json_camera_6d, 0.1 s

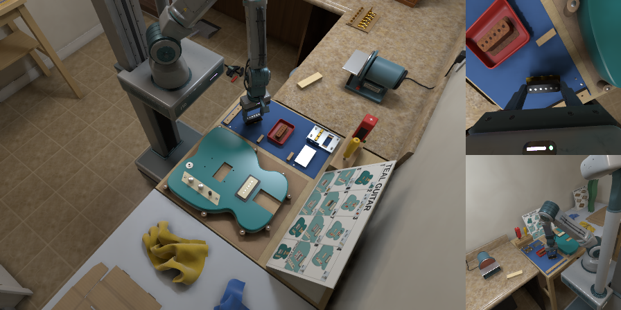R 85 -162 1174, -1 49 87, -91 36 -21, 67. Base. Camera 988, 1 -49 -87
{"arm": {"position": [0.085, -0.162, 1.174], "rotation": [0.421, 0.794, -0.438, -0.907, 0.364, -0.211], "gripper": 0.067}, "base": [0.000, 0.000, 0.000]}

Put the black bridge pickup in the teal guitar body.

{"arm": {"position": [0.075, -0.161, 1.134], "rotation": [0.460, 0.778, -0.429, -0.888, 0.398, -0.230], "gripper": 0.057}, "base": [0.000, 0.000, 0.000]}
